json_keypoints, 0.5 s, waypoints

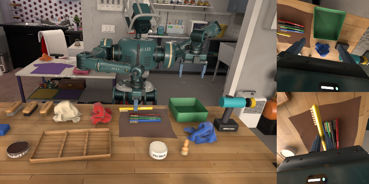R 465 -12 93, 1 -1 -100, -100 0 -1, 17. L 393 282 265, 0 0 -100, 0 100 0, 110. Base. Camera 1350 -55 604, -90 5 -43, 3 100 6
{"right": {"points": [463.0, -11.6, 212.8, 483.0, -12.3, 93.1, 446.1, -12.4, 92.6]}, "left": {"points": [392.6, 282.2, 385.2, 392.7, 347.2, 265.2, 392.6, 217.2, 265.2]}, "base": [0.0, 0.0, 0.000]}

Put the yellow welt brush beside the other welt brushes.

{"right": {"points": [436.7, 26.4, 187.5, 454.8, 26.7, 68.1, 427.9, 25.2, 67.1]}, "left": {"points": [392.6, 282.2, 384.9, 392.7, 347.3, 264.9, 392.6, 217.3, 264.9]}, "base": [0.0, 0.4, 0.000]}
